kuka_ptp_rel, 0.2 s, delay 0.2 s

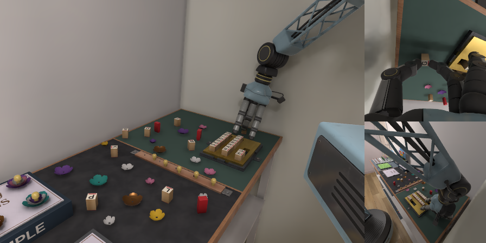R joints 12 63 34 84 -29 41 -140, 810 183 41, -1 20 -98, -98 20 5, 14, tips 0 -20 175, 30 108 170, 0 17 177, -30 110 168. Torso joints 586. Base. Camera -102 374 394, 93 6 -37, 9 -99 6

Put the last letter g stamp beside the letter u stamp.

PTP_REL {A1 -0.58, A2 -3.42, A3 -1.30, A4 2.93, A5 1.51, A6 -2.11, A7 6.08}
GRIP(0.0)
SET_index({index_x 0.0, index_y -2.1, index_z 0.9})
SET_ring({ring_x 0.0, ring_y -4.1, ring_z 1.7})
